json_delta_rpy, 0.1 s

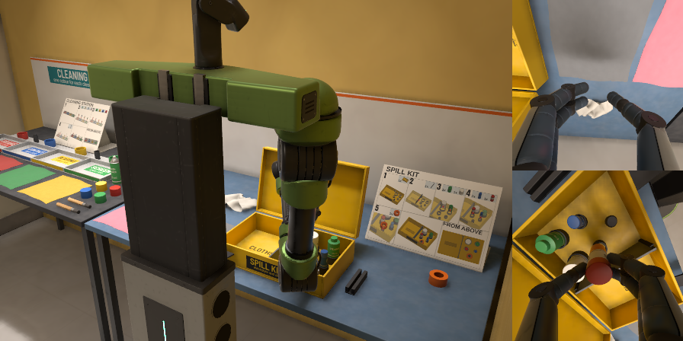R 452 -39 987, 0 -1 -100, -87 49 0, 26, tips 0 -22 145, 12 21 147, -12 21 146. L 480 445 1042, 18 0 -98, 0 100 0, 26, tips 0 22 146, 12 -21 147, -12 -21 147. Base. Camera -759 -637 1736, 78 51 -38, 54 -84 -1

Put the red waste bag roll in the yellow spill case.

{"right": {"position": {"x": 0.4, "y": 2.0, "z": -9.3}, "rotation": {"roll": 0.1, "pitch": -0.1, "yaw": -0.4}, "grip": 0.09}}
